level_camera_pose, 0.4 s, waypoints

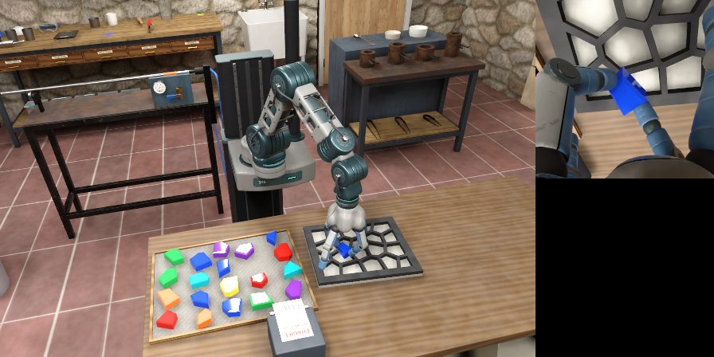R 178 841 899, 0 100 0, 70 1 -71, 31, tips 0 -23 156, 100 0 154, 0 27 157, -99 0 155. Base. Camera 1729, -3 55 83, 100 5 0
R544710475500600500570501429031t500500500i500500500m500500500r500500500 B500500500

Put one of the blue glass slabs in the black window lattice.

R574711474500600500539500408016t500519490i497500502m500471484r502500501
